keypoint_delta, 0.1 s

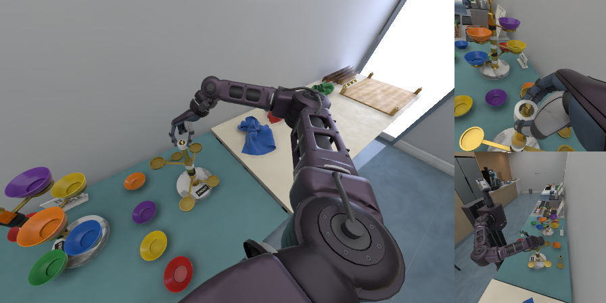R -152 369 354, -8 87 -49, -99 0 16, 27, tips 13 19 105, 20 58 105, 6 59 105, -9 36 47, -18 35 42. Base. Head -36 49. Camera 659, 0 76 65, 100 0 0

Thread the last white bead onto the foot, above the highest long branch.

R499526500486500502516500497t501513497i499493498m500494498r500500500l500500500 B500500500 E500500
